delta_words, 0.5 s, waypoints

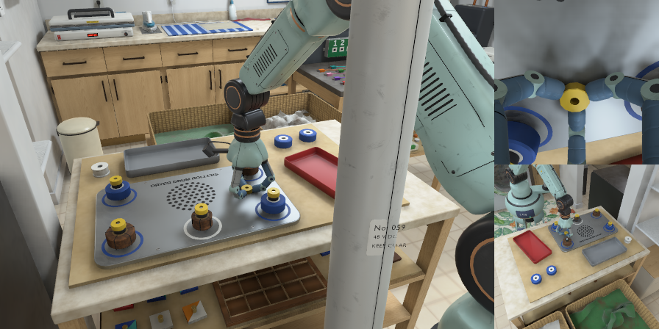R 0 502 726, 0 100 -1, 51 0 86, 21, tips 0 -21 131, 15 9 131, -14 8 131. Base. Camera 524, 0 50 86, 100 0 0

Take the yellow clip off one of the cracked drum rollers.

R down 4 tipaway 0 close 15t500510494i486491489m513494491 B500500500
